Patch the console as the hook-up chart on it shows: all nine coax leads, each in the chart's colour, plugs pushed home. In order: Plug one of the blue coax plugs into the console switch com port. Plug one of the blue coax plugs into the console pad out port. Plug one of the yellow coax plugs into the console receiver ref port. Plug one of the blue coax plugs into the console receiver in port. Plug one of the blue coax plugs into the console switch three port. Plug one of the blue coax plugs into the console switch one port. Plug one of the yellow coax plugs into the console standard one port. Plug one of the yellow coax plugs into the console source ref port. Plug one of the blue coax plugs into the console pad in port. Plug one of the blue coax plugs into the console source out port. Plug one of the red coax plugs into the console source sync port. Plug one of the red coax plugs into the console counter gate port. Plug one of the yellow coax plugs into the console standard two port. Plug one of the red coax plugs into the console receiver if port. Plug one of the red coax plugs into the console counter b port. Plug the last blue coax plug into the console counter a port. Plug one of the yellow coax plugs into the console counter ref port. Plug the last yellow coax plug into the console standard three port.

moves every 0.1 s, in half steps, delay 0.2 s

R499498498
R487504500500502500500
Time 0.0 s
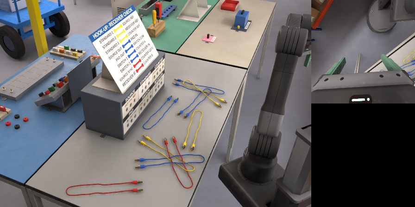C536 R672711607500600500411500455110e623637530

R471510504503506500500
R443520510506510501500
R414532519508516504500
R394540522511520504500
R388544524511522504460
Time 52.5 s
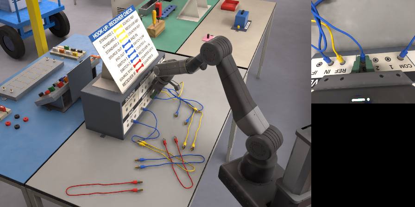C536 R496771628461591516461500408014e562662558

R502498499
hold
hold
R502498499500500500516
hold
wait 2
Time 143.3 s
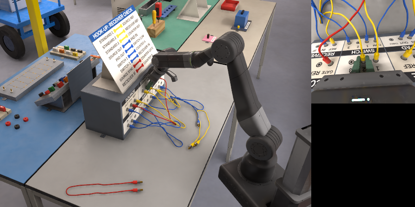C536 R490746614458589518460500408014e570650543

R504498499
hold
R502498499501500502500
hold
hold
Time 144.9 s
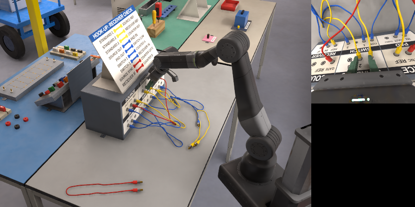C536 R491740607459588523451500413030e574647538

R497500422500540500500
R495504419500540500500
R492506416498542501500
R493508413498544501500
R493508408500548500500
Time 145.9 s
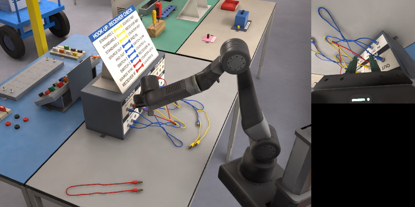C536 R487742559490588546402500478036e571644514

R490526390498556501500
R491530387498556501500
R491534387497556500500
R490540390497556500500
R490548393497554500500
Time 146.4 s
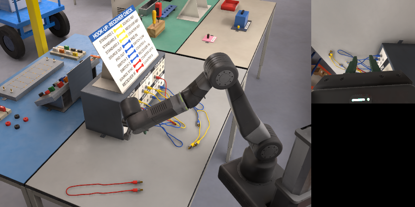C536 R484749528514588545405500530036e557651501

R491554394497552500500
R490560400498550501500
R491564407498548501500
R492564426498538501500
R495556446498528501500
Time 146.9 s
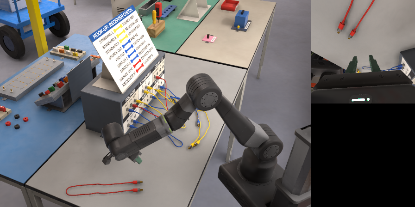C536 R481764499533589533430500572036e543665489

R497542470497516502500
R499528488498506501500
R502514499497502500500
hold
hold
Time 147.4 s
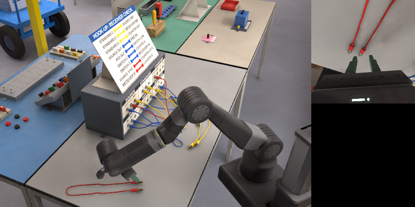C536 R479776488538589526445500583036e535674483

hold
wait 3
R500498503
hold
R501500502
hold
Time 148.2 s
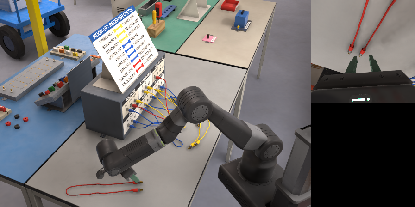C536 R479776489538589525445501583036e535674483

hold
R505510504
R509524508
R506530508
R502530503
R503522500
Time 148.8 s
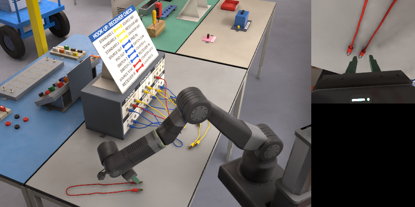C536 R480780490538589525445501583036e534676483

R503514500501500502464
hold
hold
hold
hold
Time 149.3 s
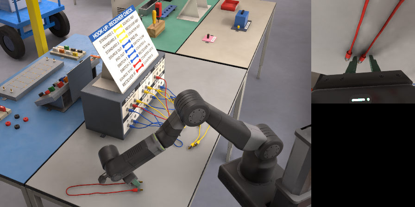C536 R480784490538589525445500583035e533677483

hold
R501496502
R502484503
R506468508500498500500
R519450526500490500500
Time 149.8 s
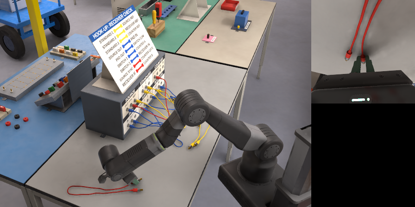C536 R480784490538589525445500583014e533677483

R535438546500482500500
R549440569500476500500
R557452583499470498500
R561462592500468500500
R561470595502468499500
